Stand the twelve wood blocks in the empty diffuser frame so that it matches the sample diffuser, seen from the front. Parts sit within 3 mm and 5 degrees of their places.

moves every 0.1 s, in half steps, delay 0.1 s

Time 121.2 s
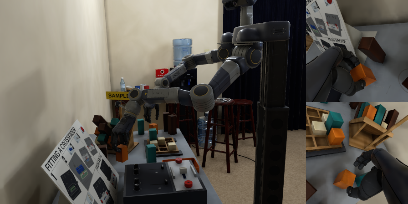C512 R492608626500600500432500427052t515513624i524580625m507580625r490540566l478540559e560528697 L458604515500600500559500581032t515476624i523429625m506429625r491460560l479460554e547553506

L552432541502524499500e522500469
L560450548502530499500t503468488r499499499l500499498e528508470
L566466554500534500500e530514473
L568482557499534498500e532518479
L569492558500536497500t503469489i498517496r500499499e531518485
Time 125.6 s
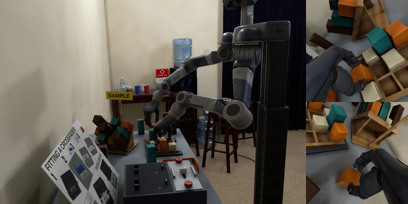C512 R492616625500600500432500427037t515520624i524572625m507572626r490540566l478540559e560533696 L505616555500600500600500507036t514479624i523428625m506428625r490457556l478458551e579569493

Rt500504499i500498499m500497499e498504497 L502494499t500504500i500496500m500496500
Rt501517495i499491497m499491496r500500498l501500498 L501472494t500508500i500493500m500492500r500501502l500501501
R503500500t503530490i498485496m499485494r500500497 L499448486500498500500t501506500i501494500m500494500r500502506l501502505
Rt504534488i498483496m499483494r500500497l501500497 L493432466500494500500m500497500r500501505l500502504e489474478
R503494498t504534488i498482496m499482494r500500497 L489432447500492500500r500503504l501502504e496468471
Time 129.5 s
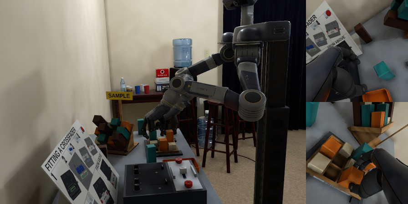C512 R514613577500600500400500491032t514522624i524569625m506570625r490543556l478542551e545548658 L495592512500600500596500527052t515487624i524420625m506420625r490460566l479461559e586556478

R504510502
R504510502
R502508503
hold
hold
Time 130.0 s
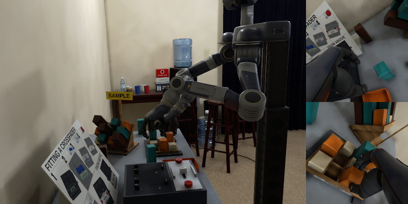C512 R514616577500600500400500491032t514522624i524569625m506570625r490543556l478542551e546549658 L495592512500600500596500527052t515487624i524420625m506420625r490460566l479461559e586556478

R503500500
hold
Rt502519495i499490498m500490497 L499502508
Rt501506499i500497499m500497499 L488514531
Rt500499500i500501500m500501500 L479528552
R502498503t500498500i500502500m500502500 L479540550
Rt500497500i500503500m500503500 L486540535
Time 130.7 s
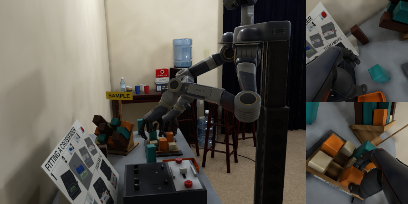C512 R514616577500600500400500491035t514521624i524570625m506571625r490543556l478542551e546550657 L492596518500600500596500527052t515487624i524420625m506420625r490460566l479461559e581558481

Rt500496500i500504500m500504500 L496524518
R501490502t500493500i500508500m500508500r500499502l500499501 L502506506501500502500
R496462508r500498506l501498505e493482510
R486438522t501497500r500498505l500498504e489466525 Le495494496
R467432546r500498504l501499505e494460546
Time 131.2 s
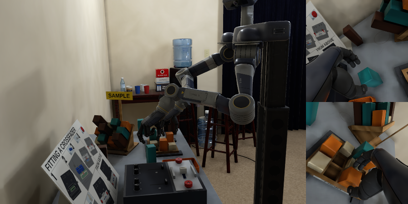C512 R514612578500600500400500491050t514514624i524579625m507579626r490542558l478541553e545548658 L490602522500600500596500527052t515487624i524420625m506420625r490460566l479461559e579561484

R452442570500498500500r500498503l500499504e504462564
R439460583r500499503l501499504e514470571
R436478589498498501500l500500502e520474569
R434488590498496501500r500500502e524478564
R435494591500496500500r500501502e524482554
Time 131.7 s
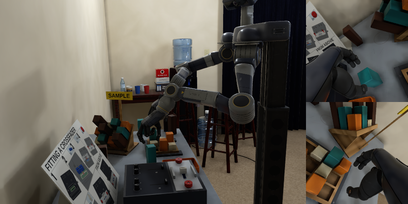C512 R500600596500600500400500490052t515513624i524580625m507580625r490539564l479539559e547539675 L490602523500600500596500527052t515487624i524420625m506420625r490460566l479461559e579560483

R435494591e523484545
R434496590500498500500e521484539
R434500590e518486532
R437502587500496503500e515490524
R450510571e509496513
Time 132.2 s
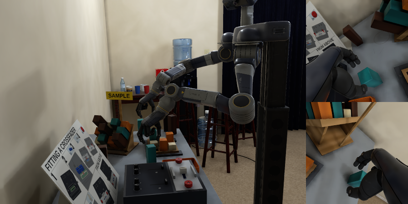C512 R481599620501600500401501487052t515513624i524580625m507580625r490540566l478539559e553534687 L490602523500600500596500527052t515487624i524420625m506420625r490460566l479461559e579560483

R465514550
R485510523500500500500
R497502507
hold
hold
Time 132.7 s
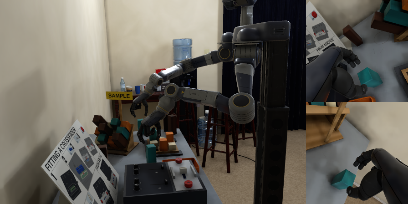C512 R472601631500600500401500486052t515513624i524580625m507580625r490540566l478539559e555534689 L490601523500600500596500527052t515487624i524420625m506420625r490460566l479461559e579560483

hold
hold
R504500499
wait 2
L503502500
L503518500
L503536500t500496500i500504500m500504500
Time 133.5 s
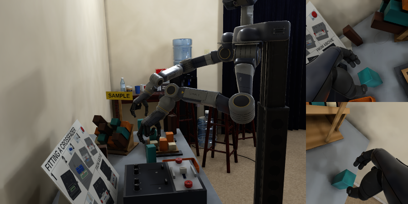C512 R473602631500600500401500486052t515513624i524580625m507580625r490540566l478539559e555534689 L490602523500600500596500527052t515487624i524420625m506420625r490460566l479461559e579560483

L501542502t500488500i500512500m500512500
L502536499t500488500i500512500m500512500
L503522500t500489500m500507500
L503506500t500492498i499503499m500503499r500500499
Lt502479494i499509497m500509496r500500497l500500498
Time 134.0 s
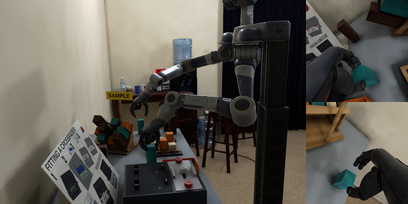C512 R473602631500600500401500486052t515513624i524580625m507580625r490540566l478539559e555534689 L489611523500600500596500527035t515479625i524429626m506429626r490460566l479461559e582563486

L503500500t503467488i498516495m499515493l501500497
Lr500500497
L504494502t503466488i498519495m499517494r500500497l501499497
L507468510r500500497e489488491
L514440522500502500500r500500497l500500498e482480488
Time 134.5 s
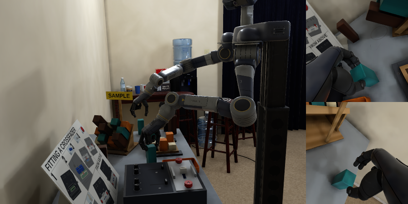C512 R473602631500600500401500486052t515513624i524580625m507580625r490540566l478539559e555534689 L490611523500600500596500527032t515476624i523429625m506430625r490460562l479461556e582564486

L526428543500506500500t504467488i498517495r500500497l500500498e478482494
R503498500 L537426562500508500500t503468488m500516494l500500498e473486500
L544432574500510500500t503469490i498516496m500515495r500499498l500499498e465488506
L547440579500510500500t503470490e459490512
L550446582499510498500t503471490i498515496r499499499l500499499e452492520
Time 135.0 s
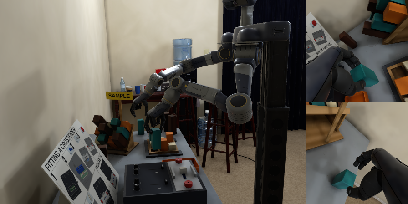C512 R473602631500600500401500486052t515513624i524580625m507580625r490540566l478539559e555534689 L497593535500600500598500522032t515477624i523430625m506430625r491460558l479460552e576560484

L551452584499510498500m500514495r499499499l500499499e447492526
L551462587500512500500t503472491i499515496e443494534
L551476587500512500500t503473491r500499499e446500541
L545508576502510499500i499514496r500499499e466512542
L538544559502508499500m499513495r500498499e492522530
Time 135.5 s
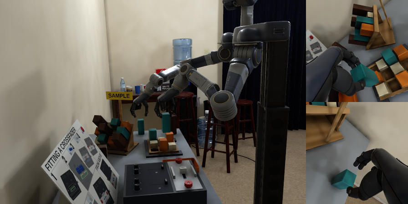C512 R473602631500600500401500486052t515513624i524580625m507580625r490540566l478539559e555534689 L510582558500600500599500511032t515477624i524430625m507430625r490458557l478459551e563558492

L522576534e519528513
L509590513e533526501
L506580501500500500500
L504558499
L502528499
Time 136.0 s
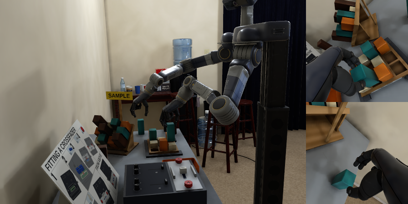C512 R473601631500600500401500486052t515513624i524580625m507580625r490540566l478539559e555534689 L515601567500600500600500508032t515477624i524430625m506430625r490457556l478459551e567565495

hold
hold
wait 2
L502500499
L502500496
hold
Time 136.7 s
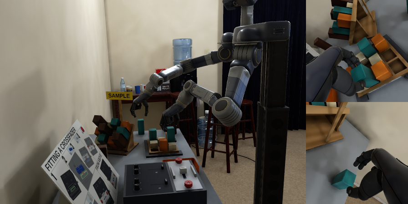C512 R473602631500600500401500486052t515513624i524580625m507580625r490540566l478539559e555534689 L515605567500600500600500508032t515477624i524430625m506430625r490457556l478459551e568566495

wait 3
L501500502
L501504502
L501508502
L503510500
L503510500
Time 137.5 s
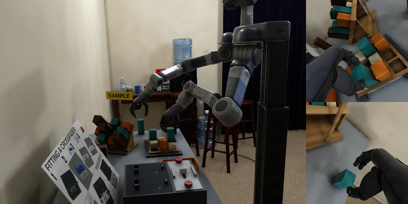C512 R473602631500600500401500486052t515513624i524580625m507580625r490540566l478539559e555534689 L515606567500600500600500508032t515477624i524430625m506430625r490457556l478459551e569566495

L502510499
L502510499
L503510500
L503508500
hold
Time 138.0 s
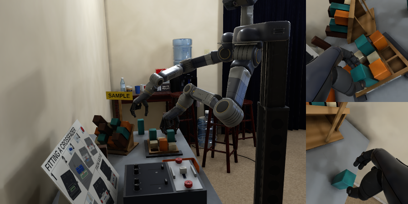C512 R473601631500600500401500486052t515513624i524580625m507580625r490540566l478539559e555534689 L515609567500600500600500508032t515477624i524430625m506430625r490457556l478459551e570567495

hold
Lt502480495i499510498m500510497
Lt501494499i500503499m500503499
Lt500501500i500499500m500499500
Lt500502500i500498500m500498500
Lt500503500i500497500m500497500
Lt500504500i500496500m500496500
